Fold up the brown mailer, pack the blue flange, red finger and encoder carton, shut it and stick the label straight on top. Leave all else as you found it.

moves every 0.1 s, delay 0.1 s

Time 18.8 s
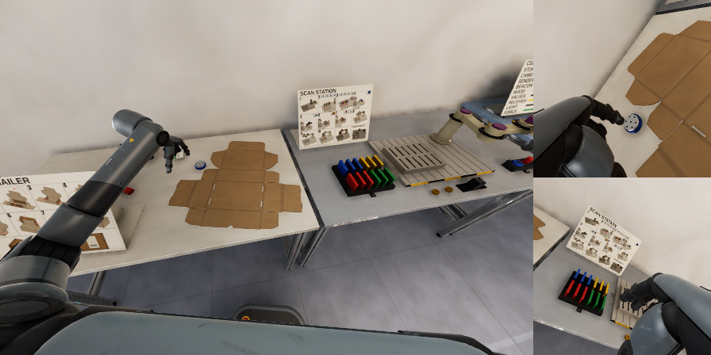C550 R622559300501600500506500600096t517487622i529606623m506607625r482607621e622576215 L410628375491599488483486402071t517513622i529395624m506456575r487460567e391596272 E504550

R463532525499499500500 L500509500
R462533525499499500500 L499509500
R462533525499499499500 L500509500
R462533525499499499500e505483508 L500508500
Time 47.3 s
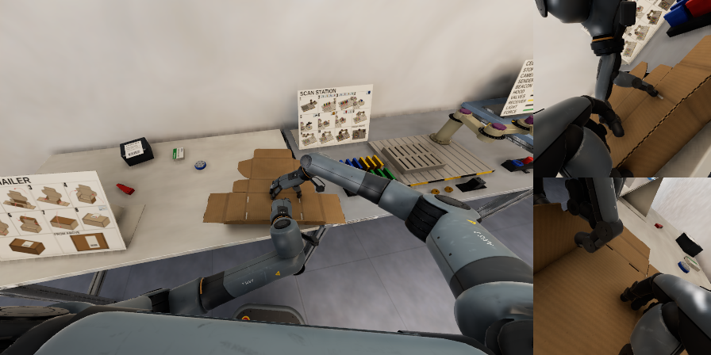C550 R521667361498600501400498503096t518490622i529606623m506607624r482607621e586589291 L511657328487597522490521403024t517482607i527425609m506456575r487460567e435628255 E504550

L500508476502500500500
Rm500494503 L500509476503500500500
L500511478503500500500
L500510482502500500500
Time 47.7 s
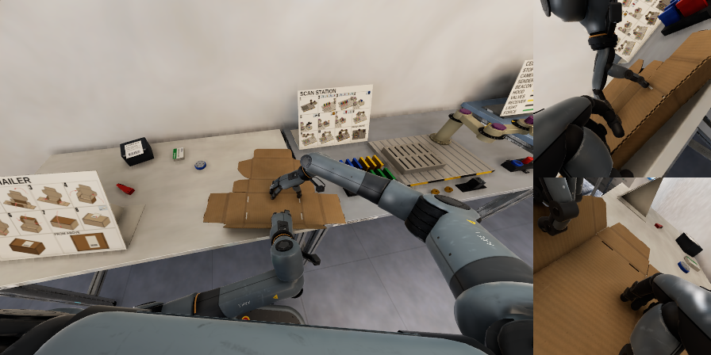C550 R521667361498600501400497503096t518490622i529606623m506607625r482607621e586589292 L511660318487596526491525404024t517482607i527426609m506456575r487460567e432629249 E504550

L500508488501500500500
Rt500501500
L500499505
L500493514498500500500i500501500
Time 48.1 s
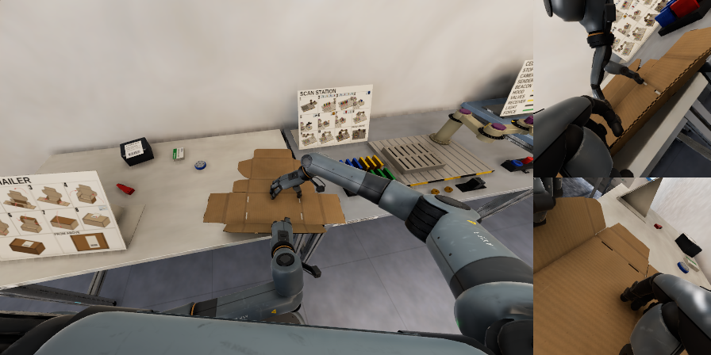C550 R521667361497600501400497504096t518490622i529606623m506607625r482607621e586589292 L511663314487595528490527404024t517482607i527425609m506456575r487460567e430629245 E504550

L500489521497500500500
Rm500494501 L500489524497500500500e506499516
L501490526497500500500
L501493523
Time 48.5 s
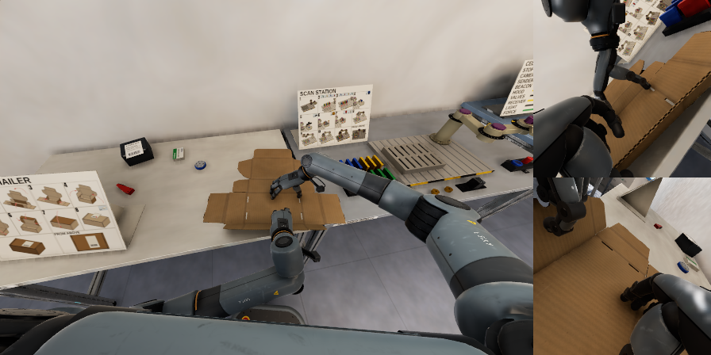C550 R521667361497600501400497504096t517490622i529606623m506607625r482607621e586589292 L511658322487596524491523403024t517482607i526426609m506456575r487460567e432629250 E504550

L500496516498500500500
L500497509
Rm500494502
hold
